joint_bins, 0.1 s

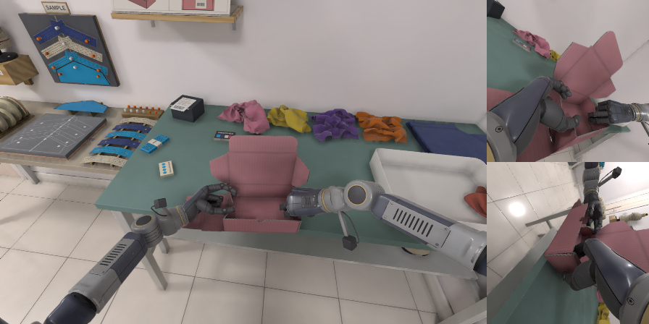R joints 40 72 -102 77 105 -34 -84, 566 -80 826, 49 7 -87, -11 99 1, 6, tips 13 35 122, 24 56 123, 6 56 121, -11 43 54, -22 42 50. L joints 64 33 -83 68 137 -42 -27, 547 110 865, 7 -99 -12, -99 -6 -10, 47, tips 21 -18 124, 24 -79 125, 9 -81 125, -10 -41 65, -21 -40 58. Torso joints 552. Base. Head 8 42. Camera 109 12 1421, 74 10 -67, 14 -99 0

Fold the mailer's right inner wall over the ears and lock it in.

128 128 128 128 128 128 128 12 128 128 128 128 128 128 128 128 128 128 128 128 128 128 128 128 128 128 128 128 128 128 132 128 128 128 128 128 128 128 128 128 128 128 128 128 128 128 128 128 128 128 128 128
